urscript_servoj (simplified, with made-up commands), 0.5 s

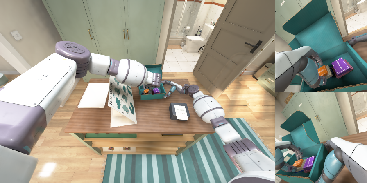R joints 32 35 -24 73 101 -49 -1, 740 -228 887, -7 86 -50, 100 8 -1, 119, tips 21 -21 146, 30 142 146, 6 141 148. L joints 94 10 -118 86 48 -72 113, 723 -89 908, 3 1 -100, -94 -33 -3, 44, tips 21 -26 153, 30 -90 154, 5 -90 154. Torso joints 566. Base. Head 0 47. Camera 110 0 1546, 68 0 -73, 0 -100 0
right: servoj([0.5608, 0.6163, -0.4102, 1.2675, 1.7654, -0.8496, -0.0109])
right: rq_move(0)
right: set_thumb([0.021, -0.021, 0.146])
right: set_index([0.030, 0.142, 0.146])
right: set_middle([0.006, 0.141, 0.148])
left: servoj([1.6451, 0.1746, -2.0533, 1.5081, 0.8310, -1.2583, 1.9793])
left: rq_move(161)
left: set_thumb([0.021, -0.026, 0.153])
left: set_index([0.030, -0.090, 0.154])
left: set_middle([0.005, -0.090, 0.154])
set_torso([0.566])
set_base([0.000, 0.000, 0.0000])
set_head([0.0008, 0.8209])

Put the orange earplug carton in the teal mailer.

right: servoj([0.5587, 0.6159, -0.4119, 1.2645, 1.7649, -0.8502, -0.0103])
right: set_thumb([0.022, -0.013, 0.149])
right: set_index([0.030, 0.138, 0.148])
right: set_middle([0.005, 0.137, 0.149])
left: servoj([1.6934, 0.1890, -2.0285, 1.5544, 0.8739, -1.2919, 1.9624])
left: rq_move(158)
left: set_thumb([0.021, -0.025, 0.153])
left: set_index([0.030, -0.091, 0.154])
set_torso([0.567])
